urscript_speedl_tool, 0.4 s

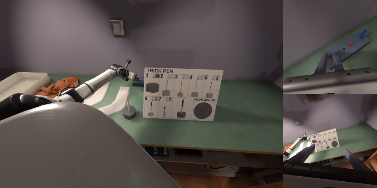R 310 51 21, 3 58 81, 90 34 -27, 128. L -44 502 725, 40 67 63, 85 0 -53, 25. Head 46 43. Camera 555, 0 68 73, 100 0 0

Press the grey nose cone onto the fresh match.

speedl(in_tool([0.000, 0.000, 0.000, 0.00, 0.00, 0.00]), a=5) # right
rq_move(0) # right
speedl(in_tool([0.000, -0.002, 0.001, 0.00, 0.00, 0.00]), a=5) # left
rq_move(255) # left
set_head([0.00, 0.00])
